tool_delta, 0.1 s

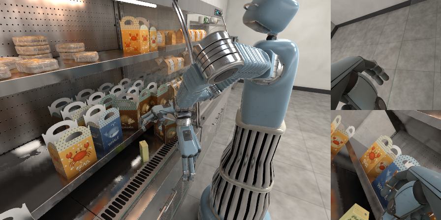R -65 451 713, -25 97 -1, -92 -24 -31, 70, tips 16 46 128, 25 132 127, 7 133 127, -9 63 72, -21 61 63. L 67 495 515, -12 93 36, -23 -37 90, 108, tips 16 -23 126, 25 -154 127, 7 -154 127, -9 -63 72, -20 -61 63. Camera 1354, 0 44 90, 100 0 0

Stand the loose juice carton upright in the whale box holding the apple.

R520517522496503492499t500500500i500500500m500500500r500500500l501500500 L500500500500500500500t500500500i500500500m500500500r500500500l501500500
